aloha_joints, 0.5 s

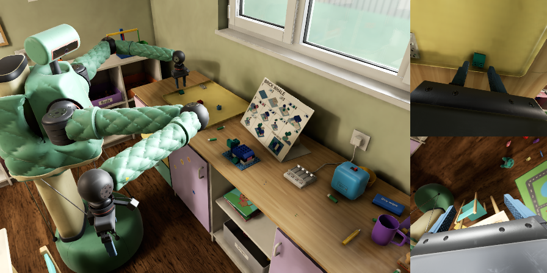R joints 94 13 78 123 81 97 43, 259 -762 960, 0 0 -100, 0 -100 0, 110. L joints 90 77 -96 107 88 -84 -44, 685 541 786, 0 0 -100, -96 -27 0, 43. Torso joints 506. Camera 419 -1374 1712, 18 79 -58, 97 -24 -3
[1.568, 1.336, -1.674, 1.868, 1.535, -1.469, -0.765, 0.39, 1.646, 0.226, 1.359, 2.146, 1.405, 1.698, 0.752, 1.00, 0.506]

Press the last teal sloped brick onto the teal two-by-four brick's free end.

[1.550, 1.333, -1.678, 1.865, 1.524, -1.450, -0.764, 0.40, 1.646, 0.226, 1.359, 2.146, 1.405, 1.698, 0.752, 1.00, 0.506]
